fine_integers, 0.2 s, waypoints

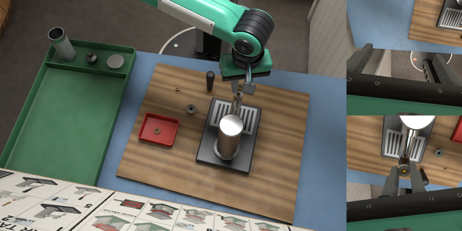R 554 209 1033, 0 0 -100, 40 -92 0, 20. L 499 469 1219, 0 0 -100, 0 -100 0, 110. Camera 1019 225 1785, -41 -19 -89, -30 95 -6
55398,20913,103341,-30719,-6443,-81,2026,49864,46884,121914,31407,-3,-29,11000

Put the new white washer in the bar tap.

55430,20931,102784,-30695,-6554,-63,1699,49852,46899,121909,31417,-2,-13,11000
